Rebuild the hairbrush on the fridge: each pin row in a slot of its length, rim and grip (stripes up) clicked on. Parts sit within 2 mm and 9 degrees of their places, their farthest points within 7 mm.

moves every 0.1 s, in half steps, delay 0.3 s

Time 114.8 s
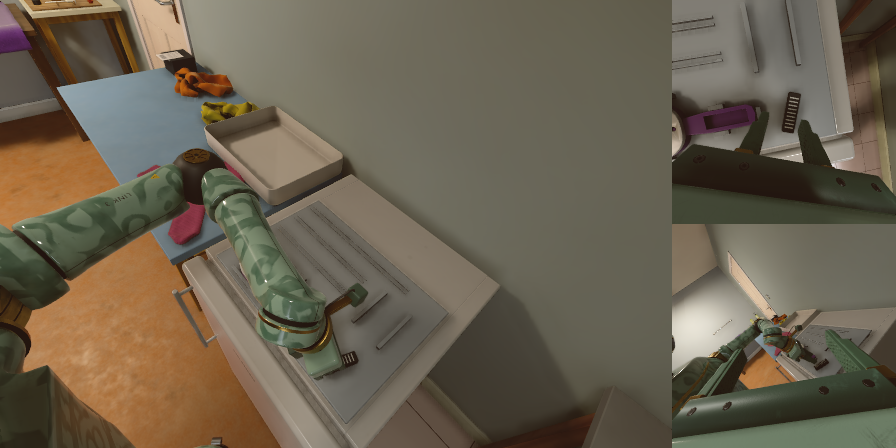C547 R538568235474505597590538522110e530620134 L513641300532594513535501406042e459586348

hold
L509516499499504498494
L513526499
L517532501500504500500
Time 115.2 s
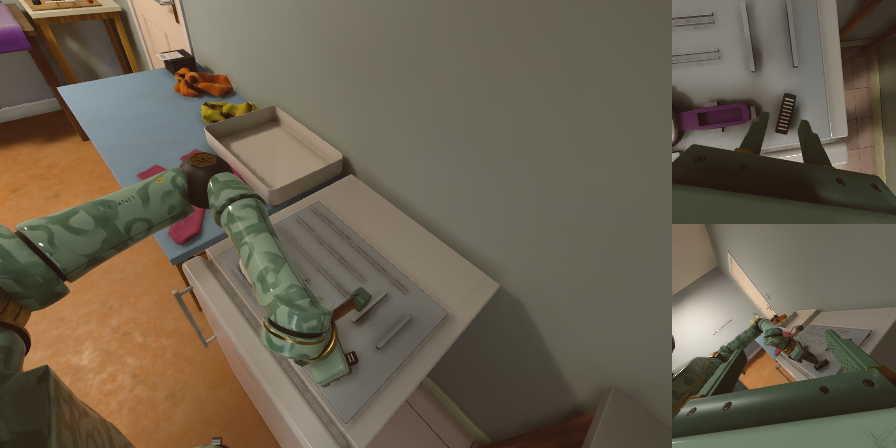C547 R537568235474505597590538522110e530620134 L514641299532594514538501407042e462586346

L518534503
L515532502499502498500
L514526503
L511518503
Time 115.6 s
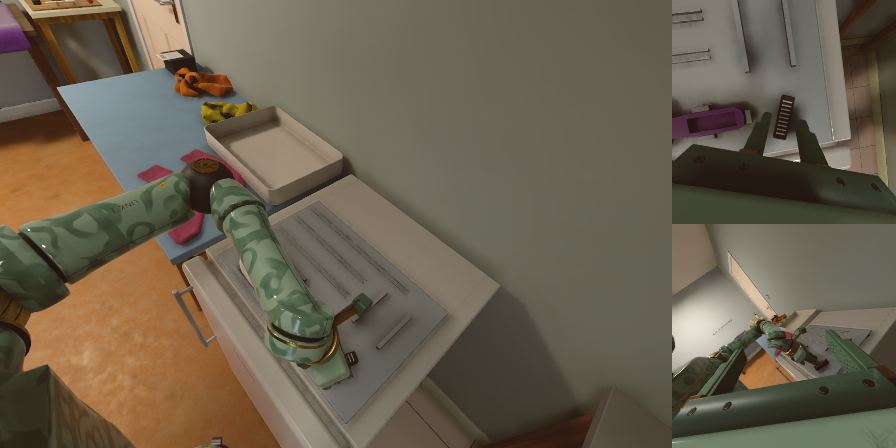C547 R537568235474505597590538522110e530620134 L516645299533593513535500406036e462589345

L510512501
hold
hold
L506504501499500503474
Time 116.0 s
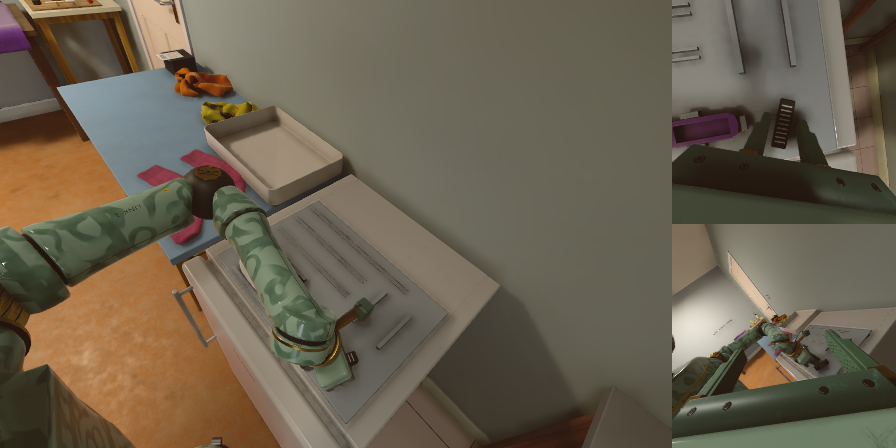C547 R537568235474505597590538522110e530620134 L517649299534593512535500406036e462592345

hold
L506504501500500500500
hold
hold
